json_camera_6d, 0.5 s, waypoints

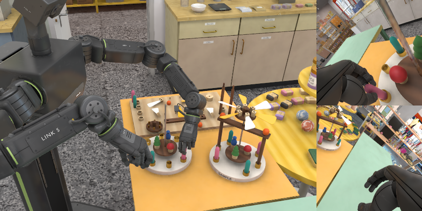R -61 152 808, 0 83 55, 100 5 -8, 30, tips 12 18 104, 20 61 105, 6 60 105, -8 34 55, -18 33 50. L 104 179 1221, 1 85 53, 35 -50 79, 9, tips 11 -28 104, 20 -49 104, 5 -50 104, -9 -36 47, -18 -35 43. Base. Camera 909, -1 -83 -56
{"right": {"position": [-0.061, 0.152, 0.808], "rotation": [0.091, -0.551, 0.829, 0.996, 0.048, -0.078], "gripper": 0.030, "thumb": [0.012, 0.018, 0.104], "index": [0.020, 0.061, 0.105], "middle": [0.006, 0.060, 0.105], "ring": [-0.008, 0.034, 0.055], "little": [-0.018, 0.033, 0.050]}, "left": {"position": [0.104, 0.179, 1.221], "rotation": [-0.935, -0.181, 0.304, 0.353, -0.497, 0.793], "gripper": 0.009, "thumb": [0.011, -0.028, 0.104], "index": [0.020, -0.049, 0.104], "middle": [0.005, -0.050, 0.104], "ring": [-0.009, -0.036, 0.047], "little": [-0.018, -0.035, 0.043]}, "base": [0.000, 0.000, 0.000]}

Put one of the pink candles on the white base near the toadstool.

{"right": {"position": [-0.061, 0.152, 0.808], "rotation": [0.091, -0.551, 0.830, 0.996, 0.049, -0.077], "gripper": 0.030, "thumb": [0.012, 0.018, 0.104], "index": [0.020, 0.060, 0.105], "middle": [0.006, 0.060, 0.105], "ring": [-0.009, 0.034, 0.055], "little": [-0.017, 0.033, 0.050]}, "left": {"position": [0.104, 0.190, 1.229], "rotation": [-0.935, -0.183, 0.303, 0.353, -0.516, 0.781], "gripper": 0.000, "thumb": [0.016, -0.054, 0.092], "index": [0.017, -0.036, 0.099], "middle": [0.004, -0.038, 0.099], "ring": [-0.009, -0.036, 0.047], "little": [-0.018, -0.035, 0.043]}, "base": [0.000, 0.000, 0.000]}
